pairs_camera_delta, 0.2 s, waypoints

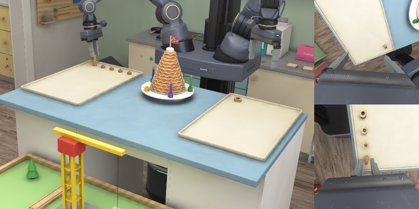R -298 -242 2197, 11 95 30, -50 32 -80, 23. L 386 -163 1691, -5 92 39, -49 -36 79, 110. Base. Camera 704, 5 -92 -39

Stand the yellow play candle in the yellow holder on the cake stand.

R: position x=-1 y=+9 z=+4 rotation rx=+0.0 ry=+0.0 rz=+0.1 | L: position x=+0 y=+0 z=+0 rotation rx=+0.0 ry=+0.0 rz=+0.1 | base forward=+0 left=+0 turn_left=+0.0
